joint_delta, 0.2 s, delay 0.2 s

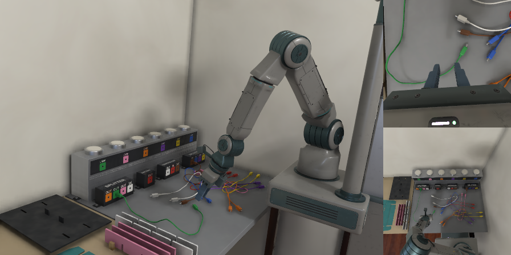R joints -73 38 -23 130 74 -5 -22, 376 305 88, 40 3 -91, 7 -100 0, 30. Torso joints 586. Camera -155 1229 573, 53 -82 -22, -83 -55 8

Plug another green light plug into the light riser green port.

R266657222476532681723500
